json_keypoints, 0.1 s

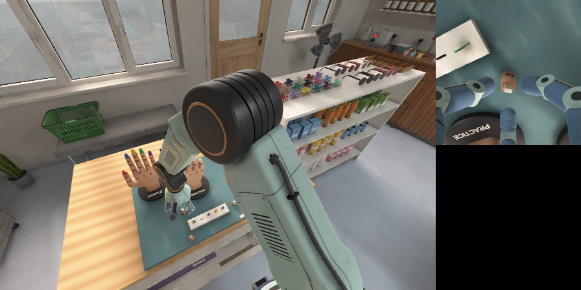R 412 154 58, 0 1 -100, 82 58 0, 33, tips 0 -24 146, 21 12 147, -22 12 146. Base. Camera 47 173 712, 66 -32 -68, -44 -90 0
{"arm": {"points": [411.7, 153.0, 178.1, 390.3, 138.5, 58.0, 433.5, 169.0, 58.2], "thumb": [0.0, -24.3, 146.4], "index": [20.8, 11.9, 146.8], "middle": [-21.8, 12.4, 146.4]}, "base": [0.0, 0.0, 0.000]}

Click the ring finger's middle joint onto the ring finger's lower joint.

{"arm": {"points": [411.6, 152.9, 160.3, 394.0, 140.9, 40.2, 429.7, 166.4, 40.4], "thumb": [0.0, -19.3, 146.4], "index": [15.9, 9.0, 146.8], "middle": [-17.8, 10.5, 146.4]}}
